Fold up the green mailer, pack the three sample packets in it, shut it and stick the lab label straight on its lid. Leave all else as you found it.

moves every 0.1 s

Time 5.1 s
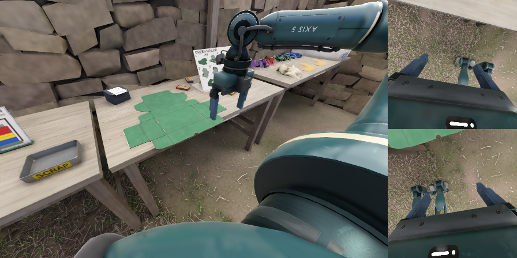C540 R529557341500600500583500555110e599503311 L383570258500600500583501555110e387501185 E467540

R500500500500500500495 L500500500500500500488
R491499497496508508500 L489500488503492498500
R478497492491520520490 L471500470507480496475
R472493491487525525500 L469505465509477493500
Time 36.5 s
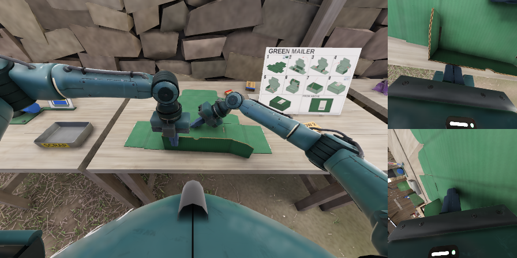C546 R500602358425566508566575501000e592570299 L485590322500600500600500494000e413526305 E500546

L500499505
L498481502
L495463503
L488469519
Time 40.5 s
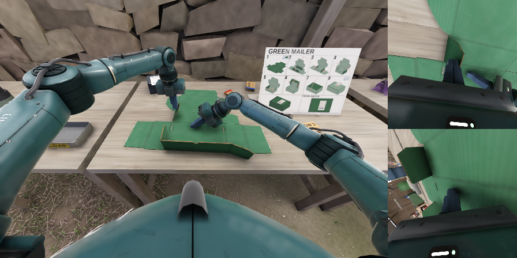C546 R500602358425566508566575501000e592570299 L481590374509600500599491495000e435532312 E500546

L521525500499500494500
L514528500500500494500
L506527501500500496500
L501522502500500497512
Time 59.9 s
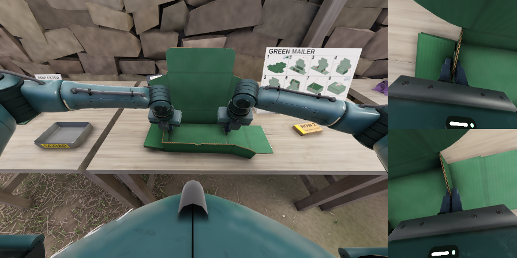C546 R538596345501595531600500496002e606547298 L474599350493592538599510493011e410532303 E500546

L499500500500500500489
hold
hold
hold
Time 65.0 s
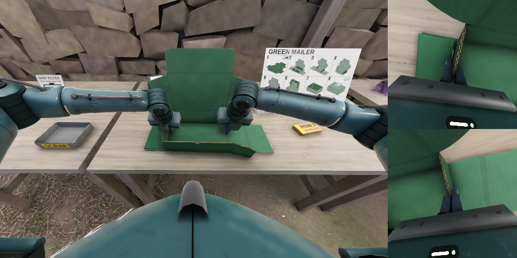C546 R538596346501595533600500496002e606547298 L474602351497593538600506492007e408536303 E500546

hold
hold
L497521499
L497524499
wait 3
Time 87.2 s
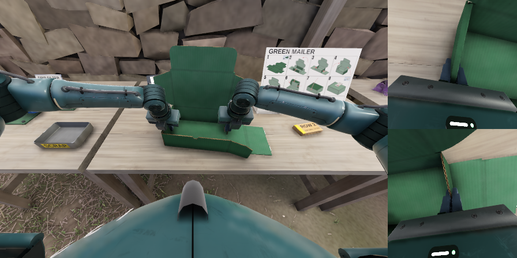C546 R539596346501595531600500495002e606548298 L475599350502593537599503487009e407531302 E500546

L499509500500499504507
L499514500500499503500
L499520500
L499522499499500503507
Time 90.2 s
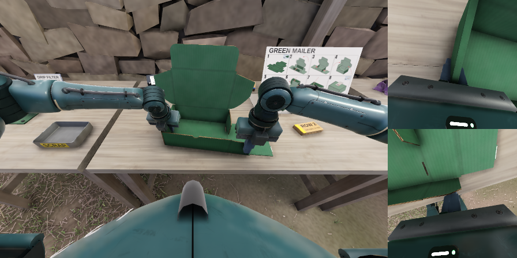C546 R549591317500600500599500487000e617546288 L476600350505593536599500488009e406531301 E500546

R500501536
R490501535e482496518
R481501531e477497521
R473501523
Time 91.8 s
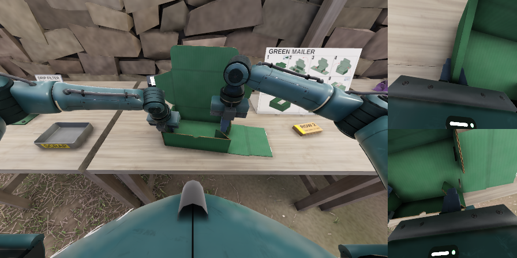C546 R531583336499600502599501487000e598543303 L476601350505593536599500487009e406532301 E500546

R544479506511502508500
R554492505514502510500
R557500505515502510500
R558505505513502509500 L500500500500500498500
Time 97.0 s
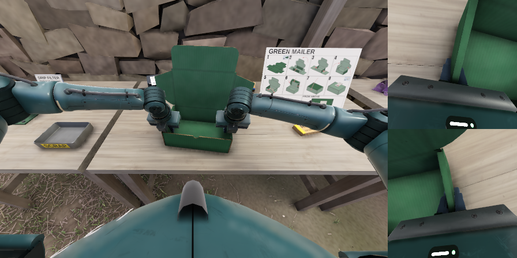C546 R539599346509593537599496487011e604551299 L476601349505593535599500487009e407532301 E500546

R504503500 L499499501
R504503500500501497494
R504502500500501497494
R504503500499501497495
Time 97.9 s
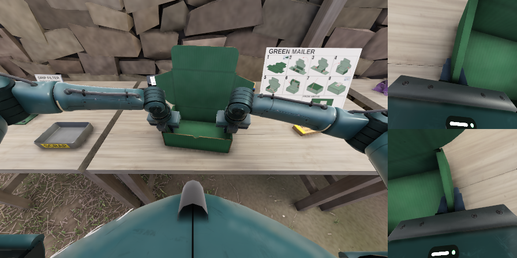C546 R539599346507593537599497487010e604551298 L476601349505593535599500487009e407532301 E500546

R504514500
R504519499499501497507
R505521499499501497507
R505521499
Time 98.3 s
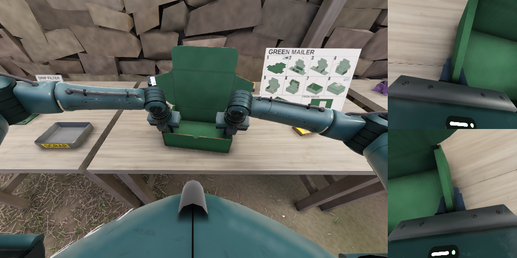C546 R539602347507593536599498487010e604552298 L476601350504594535599500488009e407532302 E500546

R505522499
R505522500
hold
hold
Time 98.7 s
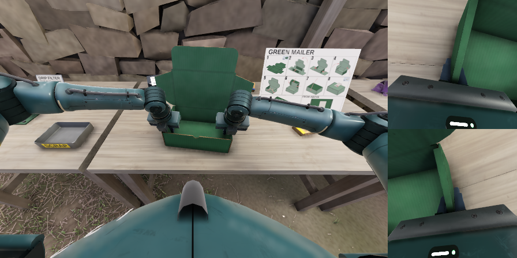C546 R539602347507593536599498487010e604553299 L476601350504594535599500488009e407532302 E500546

hold
R504511500501501498500
R501502500502501500500 L498499502
R495500501502500500500 L493499501
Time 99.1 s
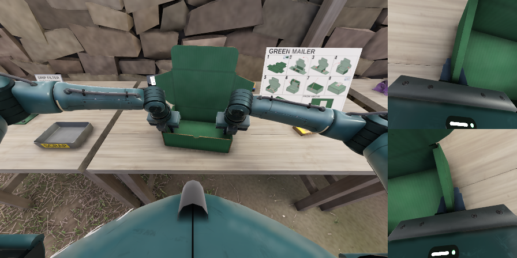C546 R538601346506593535599499486010e604552298 L475601349505593536599500487009e406532301 E500546

R487500503502498499500 L484499500502498500500
R476501504502497499500 L473500498501497500500
R467501505502496499500e474500516 L464500497501496500500e473496483
R459502506501495499500e467499518 L456500496501495500500e470496477
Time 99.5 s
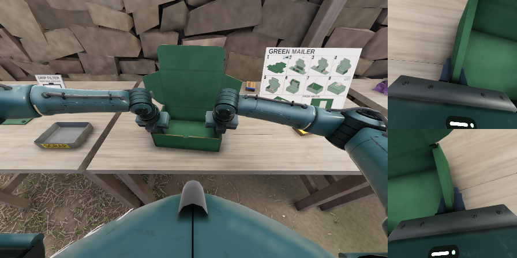C546 R527601348505593536600499490010e596553303 L464601348503593537600500492009e399532296 E500546

R456502506501494499500 L453500495500494500500e470499474
R456502505501494499500 L454501495500495500500e472501473
R460502505501494499500 L457500495500495500500
R467502505501495499500 L465500496500495500500
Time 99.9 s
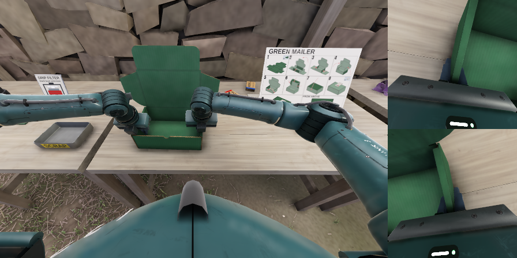C546 R508601350502593536600499498010e581553309 L445601345501593537600500499009e387532285 E500546

R476502504502496499500 L474500498
R488502502 L486500499501498500500
R497502501 L494500500
R501502501
hold
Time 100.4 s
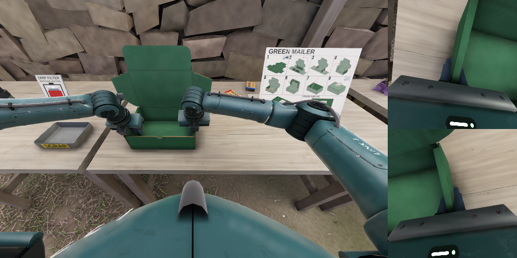C546 R503601350501593536600498500010e575553310 L441601345500593537600500501009e383532280 E500546

R501502501501500500517 L498500501500499500518
R500502502501499500500 L499500501500500500500
R499501503501499501500
R499500503502499501500 L500501500
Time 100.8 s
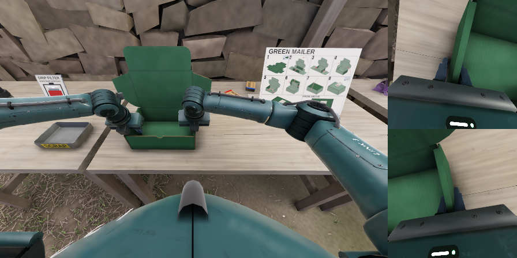C546 R503601351500593536600500500010e575554310 L440600345500593537600500501027e383532280 E500546

R500498502 L500500500
R500488501 L500490501
R500475501 L501476501
R500460500 L501460500
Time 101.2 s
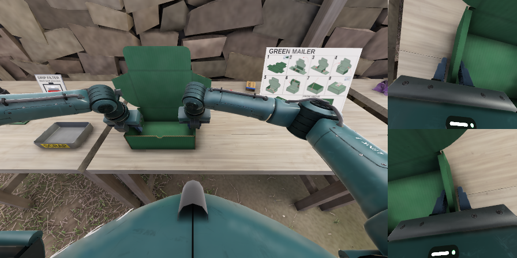C546 R503596351500593537600500501027e575551311 L440595345500593537600500501027e383530280 E500546

R501451499e499473504 L500450499e499479494
R505447496e503469503 L499444495
R513450491 L499444488
R525460483 L498456472
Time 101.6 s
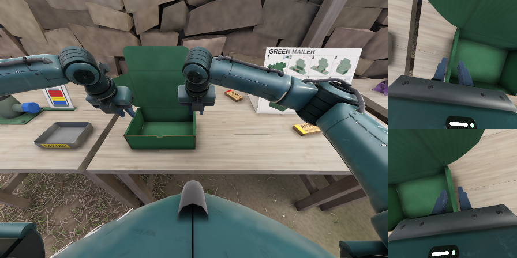C546 R506575349499593537600500501027e577540312 L440572343500593537600499501027e382522276 E500546

R535471476 L497471458
R542482471e543483484 L497486458
R544490469e546484480 L498497467
R546496468 L499502482
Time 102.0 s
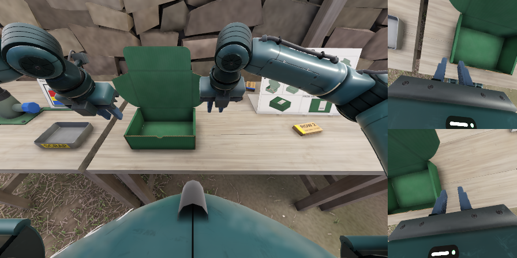C546 R523565337499592538600500501027e594534306 L439564326500593538600499501027e376522266 E500546

R544500469 L500502494
R536502475
R526502482
R513502490
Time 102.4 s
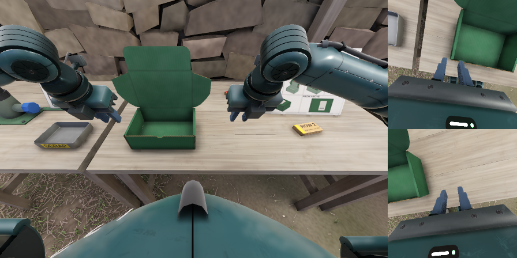C546 R538565327499592538600500501027e610535296 L439565325500593537600500501027e376522265 E500546

R504501497
hold
R500500500
hold
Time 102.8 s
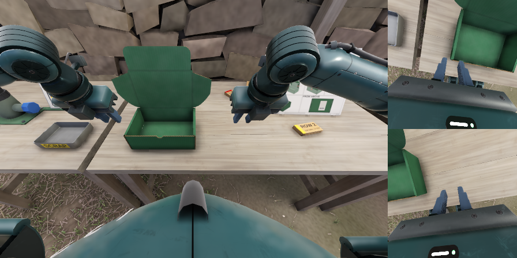C546 R539565325500593538600500501027e611535295 L439565325500593537600500501027e376522265 E500546

B501498499
B502496499
B503493498
B504490497
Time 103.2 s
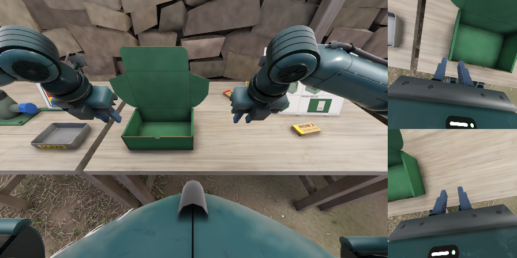C546 R539565326500593538600500501027e610535295 L439565325500593537600499501027e376522265 E500546

B505487496
B506484495
B507481495
B508478494
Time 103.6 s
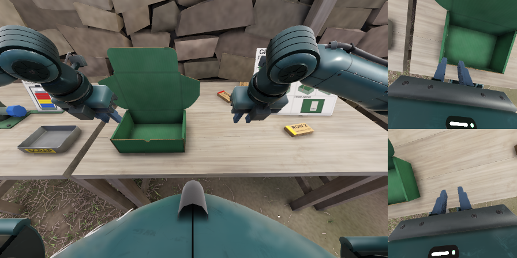C546 R539565326500593538600500501027e609535295 L439565325500593537600499501027e375522265 E500546

B509476493
B510474493
B511472492
B512470491
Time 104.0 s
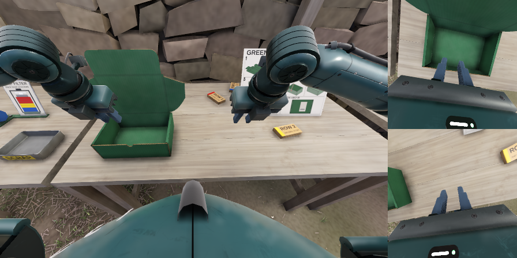C546 R539565326500593538600500501027e609535294 L439565325500593537600499501027e374522264 E500546

B513468491
B513466491
B513464490
B514463489
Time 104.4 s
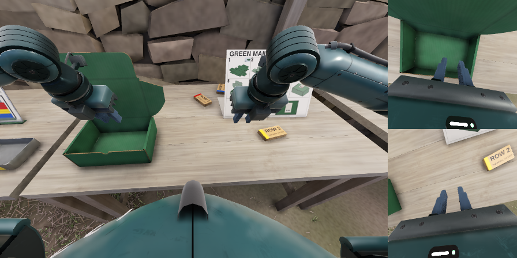C546 R539565326500593538600500501027e608535294 L439565325500593537600499501027e374522264 E500546

B515462489
B515462489
B515461489
B515460489
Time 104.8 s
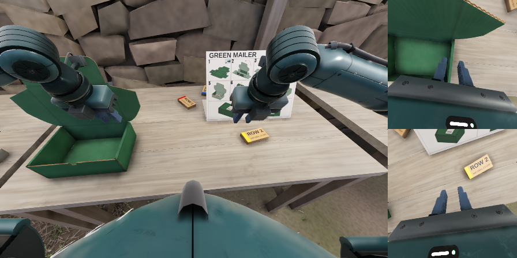C546 R539565326500593538600500501027e608535294 L439565325500593537600499501027e374522264 E500546

B515460489
B515460488
B515461488
B515461489
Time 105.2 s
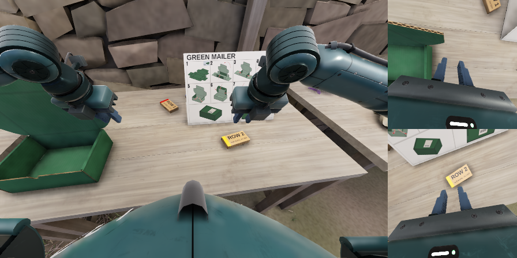C546 R539565326499593538600500501027e608535294 L439565325500593537600500501027e374522264 E500546

B515461489
B514463490
B514464490
B513465490
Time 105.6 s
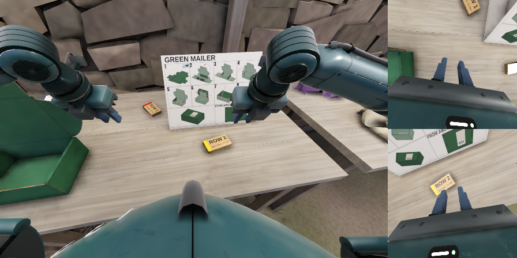C546 R539565326500593538600500501027e609535294 L439565325500593537600499501027e374522264 E500546

B513466490
B512469491
B512471492
B511473492
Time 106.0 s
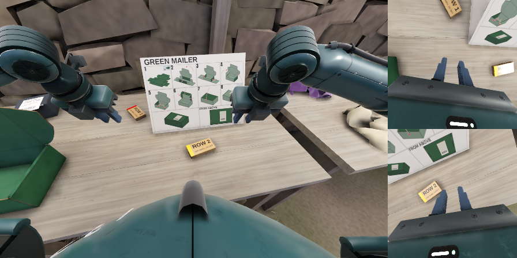C546 R539565326499593538600500501027e609535294 L439565325500593537600500501027e374522265 E500546

B509475493
B508477493
B508479494
B507482495
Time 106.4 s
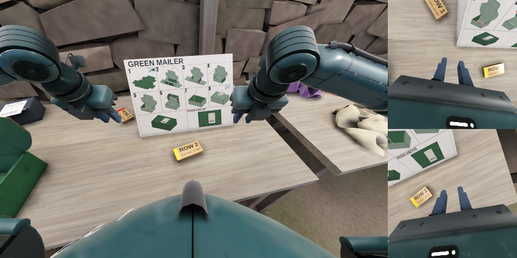C546 R539565326499593538600500501027e609535294 L439565325500593537600500501027e375522265 E500546

B506485496
B505489497
B504492498
B502494498
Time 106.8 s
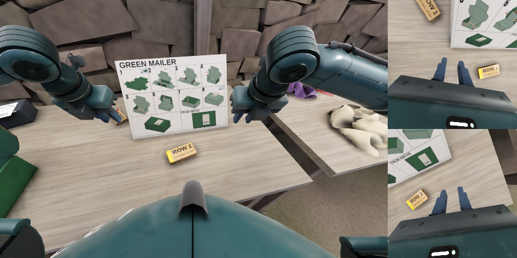C546 R539565325499593537600500501027e610535295 L439565325500593537600500501027e376522265 E500546

hold
R500500500
hold
hold
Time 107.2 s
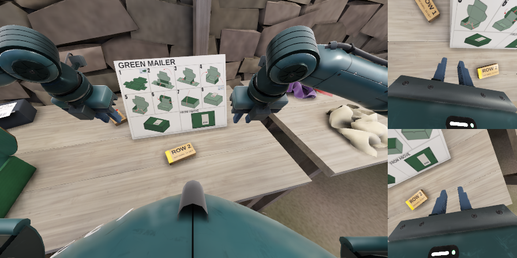C546 R539565326500593538600500501027e611535295 L439565325500593537600499501027e376522266 E500546

hold
L482508512497495499506
L463516525494489498519
L457520531492483497500
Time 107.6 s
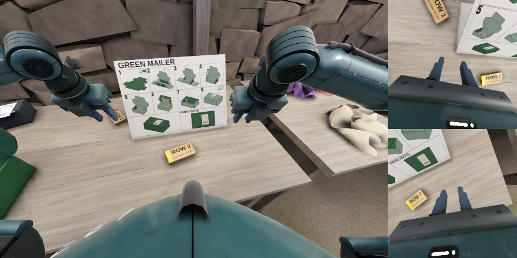C546 R539565326500593538600500501027e611535295 L429569332499595531599497512044e375524264 E500546

L461520533490480497519
L465520535489478497500
L468521537489478496517e514499526
L472521540489478496500e519497531
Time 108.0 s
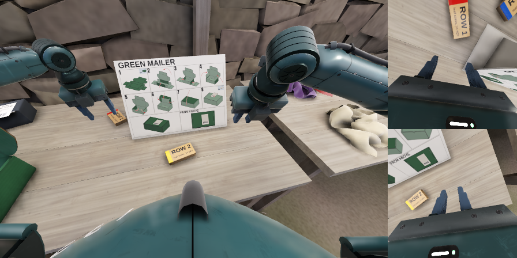C546 R539565326500593538600500501027e611535295 L414578347497599514590496543071e379525272 E500546

L476521542489478497510e525501537
L483520543491481497500
L488520544493484498500
L494516539496490499500
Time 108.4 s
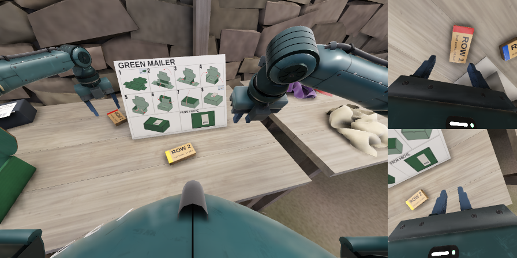C546 R539565326500593538600500501027e611535295 L407587365500600500576500565077e391528289 E500546

L500512531
L502507519
hold
hold
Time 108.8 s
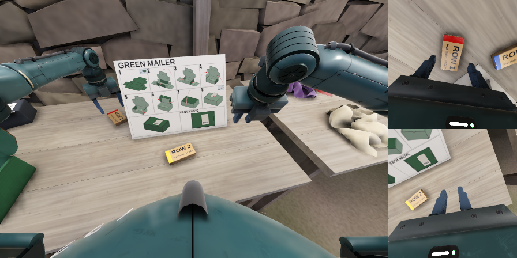C546 R539565326500593538600500501027e611535295 L407589371500600500575500566077e400531297 E500546

L500499501
hold
hold
L499511498500497500500
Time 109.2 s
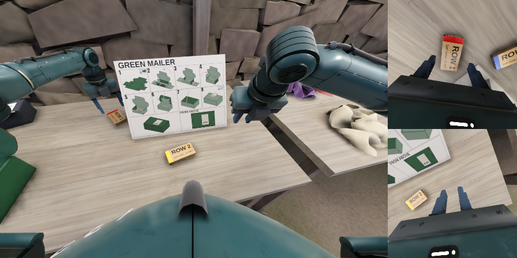C546 R539565326500593538600500501027e611535295 L407589372500600500575500567077e400531297 E500546

L498522497500495500500
L497528497500495500500
L498525499500496500500
L499520499e502506501
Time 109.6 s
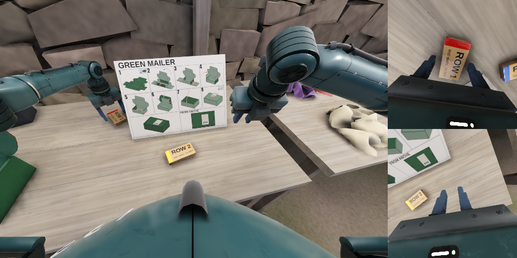C546 R539565326500593538600500501027e611535295 L406601371500600500570500572077e399535297 E500546

L500515500500500500497
L501508500500500500497
L500503500500500500497
hold
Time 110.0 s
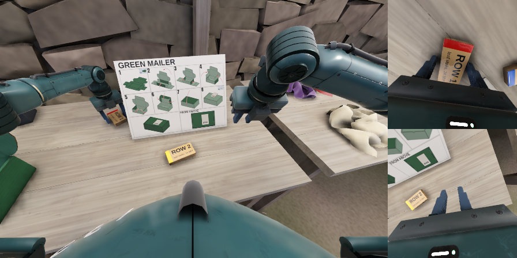C546 R539565326500593538600500501027e611535295 L406604371500600500570500572071e400536297 E500546

L500499500500500500497
hold
L500500500500500500497
L500500500
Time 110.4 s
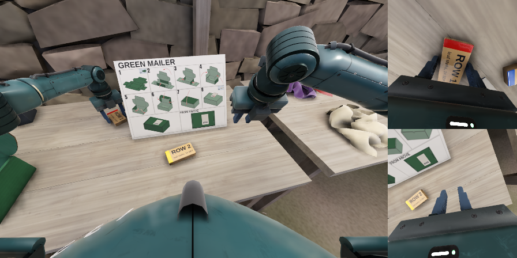C546 R539565326500593538600500501027e611535295 L406604371500600500570500572065e400536297 E500546

L500500500500500500497
hold
L500500500500500500497
hold
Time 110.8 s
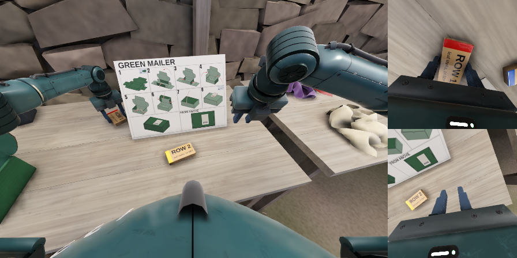C546 R539565326500593538600500501027e611535295 L406603371500600500570500572059e400536297 E500546

L500500500500500500497
hold
L500500500500500500497
hold
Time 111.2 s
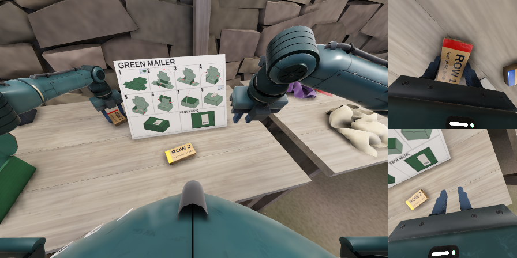C546 R539565326500593538600500501027e611535295 L406603371500600500570500572054e400536297 E500546

L500500500500500500497
hold
L500500500500500500497
L500500500500500500497
L500500500500500500497
L500500500500500500497
L500500500500500500497
L500500500500500500497 E502500
L500500500500500500497 E515497
L500500500500500500497 E541492
L500500500500500500497 E574486
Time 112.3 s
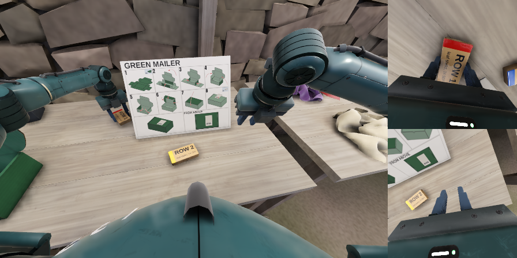C545 R545565323502593538600500495027e614535288 L415604376500600500574500567054e404537303 E503545

L500500500500500500497 E606480
L500500500500500500497 E631476
L500500500500500500497 E647473
L500500500500500500497 E651472
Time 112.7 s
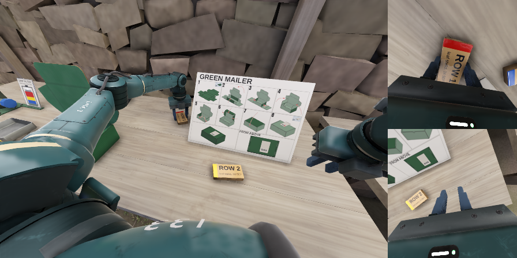C540 R585567290520593532585500447027e629537225 L497606399500600500597500523054e452539341 E532540

L500500500500500500497 E645473
L500500500500500500497 E627476
L500500500500500500497 E600481
L500500500500500500497 E566488
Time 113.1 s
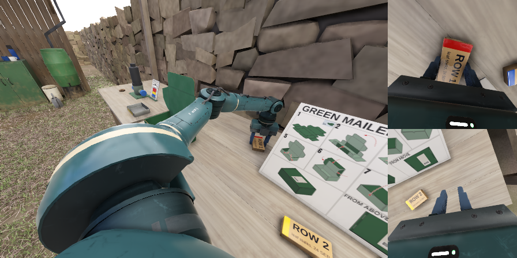C534 R605570234534593516542500409027e607540156 L591608374500600500594500466054e521541349 E565534

L500500500500500500497
L500500500500500500497
L500500500500500500497
L500500500500500500497
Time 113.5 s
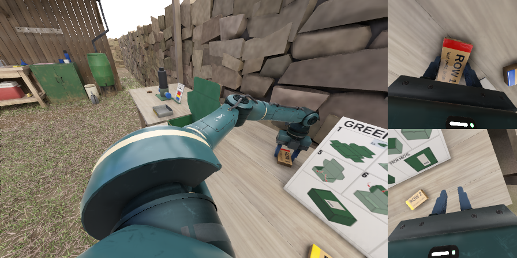C532 R605570221536593512531500405027e597540144 L608609362500600500589500455054e536541346 E572532

L500500500500500500497
L500500500500500500497
L500500500500500500497
L489489496500500500497
L473473488500500500497
L459464483500501500497
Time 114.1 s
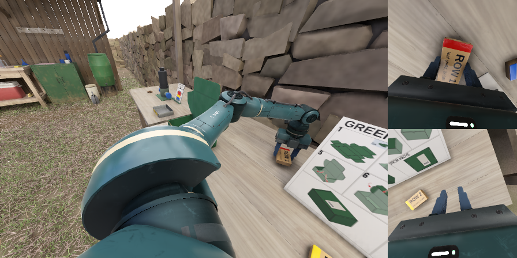C532 R605570221536593512531500405027e597540144 L603603359500600500589500455054e529538350 E572532

L451466481499504500497e449481523
L446471480499507500497
L442474481499508501500
L441476483499508501500
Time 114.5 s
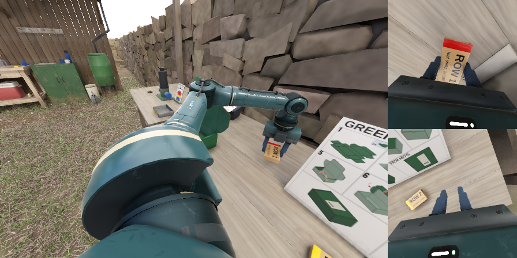C532 R605570221536593512531500405027e597540144 L580590351501600500585500447054e506533359 E572532

L441478486500508501497
L439479488500508501497
L439480491499508501497
L438481495499508501500
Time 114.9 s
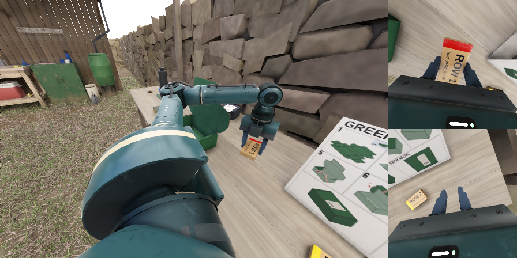C532 R605570221536593512531500405027e597540144 L554581346501600500578499438054e482537360 E572532

L437482499500509501500
L437484504500509501500
L437486511499508501500e451528480
L440488519499508502500e451524477
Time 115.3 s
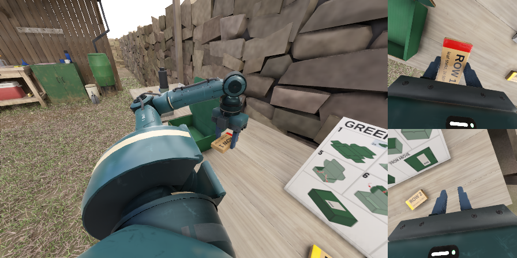C532 R605570221536593512531500405027e597540144 L528574347501600500570499429054e458547354 E572532

L443491527500509501500e454511473
L448495537500509501500e457495472
L454499546500508501500e463486474
L464503554500508501500e475475482
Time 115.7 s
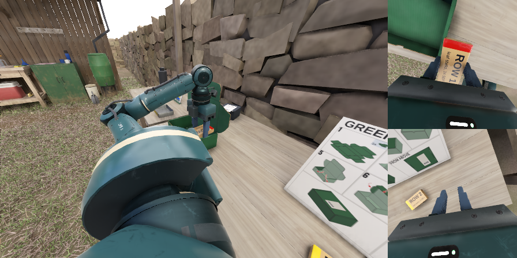C532 R605570221536593512531500405027e597540144 L506572361501600499561499420054e440547342 E572532

L474507559500508501500e490469491
L484512562501507501500e501467500
L492516563501505500500e513478510
L498518556501503500500
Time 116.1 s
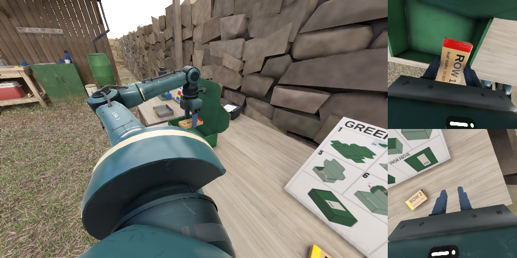C532 R605570221536593512531500405027e597540144 L497577387500600499553499415054e440535342 E572532

L502519542
L502515525
L501507511
L501502503
